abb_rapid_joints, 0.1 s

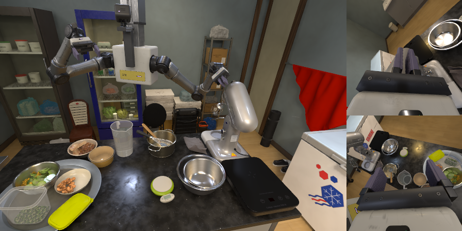R joints 77 24 -35 117 -104 87 28, 479 -39 1439, 43 73 -53, 82 -56 -10, 94. L joints -30 40 85 124 -109 72 -58, 238 672 1295, 89 32 -32, -5 -64 -77, 10. Torso joints 475. Base. Camera 1267 606 1569, -87 -20 -45, -24 97 4
T_ROB_R: MoveAbsJ [77.0,24.5,-35.0,117.1,-104.2,86.7,28.0], vmax, fine, tool0;
T_ROB_R: g_MoveTo 94.0;
T_ROB_L: MoveAbsJ [-30.0,40.1,84.8,124.3,-109.2,71.8,-58.3], vmax, fine, tool0;
T_ROB_L: g_MoveTo 10.5;
Set_torso [475.1];
Set_base [0.0,0.0,0.0];

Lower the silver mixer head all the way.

T_ROB_L: MoveAbsJ [-33.1,48.4,83.7,119.8,-115.7,76.7,-52.3], vmax, fine, tool0;
T_ROB_L: g_MoveTo 0.0;
